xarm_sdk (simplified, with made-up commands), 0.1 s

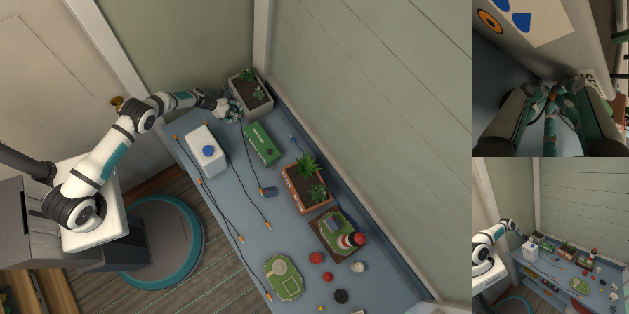R 708 354 44, 69 -24 -68, -14 -97 20, 7, tips 0 -12 146, 22 -5 144, 6 10 146, -7 7 144, -9 -4 144. Base. Camera 529 -333 1474, 7 32 -95, 95 -32 -4
arm.set_servo_cartesian([708.5, 354.0, 43.5, 163.8, -44.9, 3.1])
arm.set_gripper_position(36)
arm.move_thumb(0.0, -12.4, 145.8)
arm.move_index(22.1, -4.8, 144.5)
arm.move_middle(6.3, 10.1, 146.2)
arm.move_ring(-6.7, 7.0, 144.1)
arm.move_little(-9.4, -3.5, 143.9)
base.move(0.0, 0.0, 0.0)

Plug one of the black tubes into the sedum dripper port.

arm.set_servo_cartesian([707.6, 351.8, 38.4, 164.2, -43.9, 2.8])
arm.set_gripper_position(56)
arm.move_thumb(0.0, 7.0, 133.0)
arm.move_index(-0.4, 1.1, 130.9)
arm.move_middle(-10.2, -14.3, 124.3)
arm.move_ring(9.1, -12.4, 125.4)
arm.move_little(13.8, 4.7, 125.4)
base.move(0.1, 0.0, 0.0)
